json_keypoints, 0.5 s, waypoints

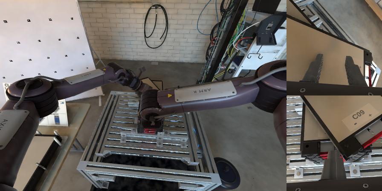R 526 2 222, 62 1 -78, 1 -100 -1, 0. L 669 -17 246, 16 -74 -65, -73 -53 42, 40. Base. Camera 137 8 722, 74 6 -67, 8 -100 0
{"right": {"points": [451.6, 1.3, 315.6, 526.3, 12.5, 221.8, 526.4, -7.5, 221.6]}, "left": {"points": [649.1, 72.1, 324.5, 646.7, -32.5, 258.7, 690.6, -0.7, 233.6]}, "base": [0.0, 0.0, 0.000]}

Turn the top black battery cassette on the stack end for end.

{"right": {"points": [482.2, -85.1, 313.6, 556.0, -74.9, 218.9, 555.9, -96.1, 219.0]}, "left": {"points": [648.8, 74.4, 316.0, 645.0, -29.4, 248.6, 689.0, 3.9, 222.4]}, "base": [0.1, -0.1, 0.000]}
